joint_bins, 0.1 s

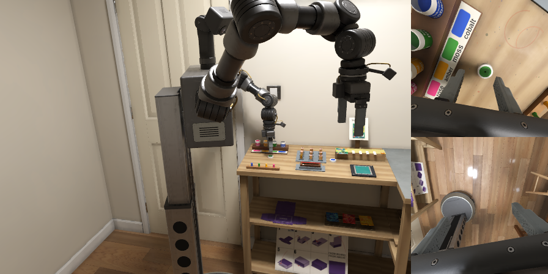R joints -20 137 25 105 -74 41 129, 441 -456 1334, 0 0 -100, 0 -100 0, 110. L joints 68 75 -103 107 -57 -15 118, 356 508 905, 2 0 -100, 0 -100 0, 53. Torso joints 883. Base. Camera 117 -1307 1611, -7 94 -32, 100 5 -8

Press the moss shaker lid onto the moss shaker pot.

128 128 128 128 128 128 128 255 127 126 128 127 128 128 128 122 128 128 128 128
